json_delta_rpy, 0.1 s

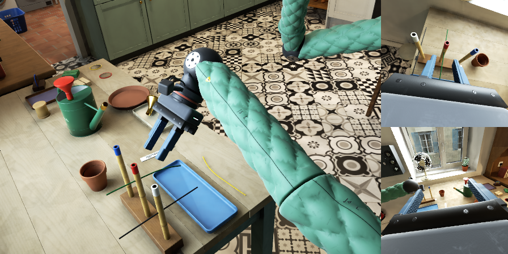R 686 -257 1317, 92 39 -7, 39 -91 13, 110. L 932 122 1068, 59 43 -68, 59 -80 1, 40. Camera 814 672 1526, 5 -80 -59, -99 2 -11

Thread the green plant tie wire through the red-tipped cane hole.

{"left": {"position": {"x": -12.0, "y": -8.3, "z": 15.1}}}
